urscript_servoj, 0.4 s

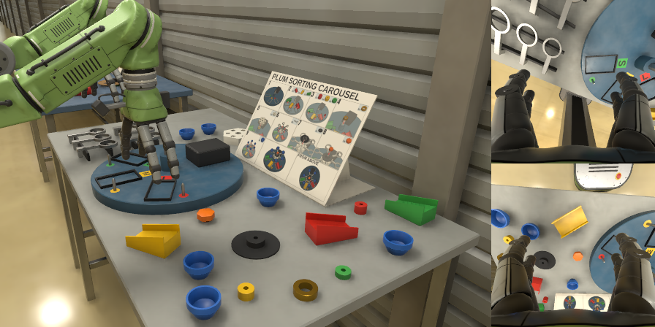R joints 9 -39 75 81 107 162 8, 388 -244 187, 0 0 -100, 0 100 0, 126, tips 18 -74 147, 18 74 147, -18 74 147, -18 -74 147. L joints 10 -14 72 60 105 165 -155, 481 271 213, 0 0 -100, 34 -94 0, 126, tips 18 74 147, 18 -74 147, -18 -74 147, -18 74 147. Torso joints 787. Base. Camera 102 -941 489, 55 74 -39, 80 -60 0
servoj([0.1537, -0.6766, 1.3149, 1.4158, 1.8703, 2.8353, 0.1458]) # right
rq_move(0) # right
set_thumb([0.018, -0.074, 0.147]) # right
set_index([0.018, 0.074, 0.147]) # right
set_middle([-0.018, 0.074, 0.147]) # right
set_ring([-0.018, -0.074, 0.147]) # right
servoj([0.1795, -0.2428, 1.2648, 1.0391, 1.8303, 2.8799, -2.7131]) # left
rq_move(0) # left
set_thumb([0.018, 0.074, 0.147]) # left
set_index([0.018, -0.074, 0.147]) # left
set_middle([-0.018, -0.074, 0.147]) # left
set_ring([-0.018, 0.074, 0.147]) # left
set_torso([0.787])
set_base([0.000, 0.000, 0.0000])

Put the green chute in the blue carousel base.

servoj([0.1544, -0.6743, 1.3147, 1.4124, 1.8706, 2.8354, 0.1452]) # right
servoj([0.1785, -0.2400, 1.2631, 1.0371, 1.8297, 2.8797, -2.7121]) # left
set_base([0.094, -0.054, -0.0263])
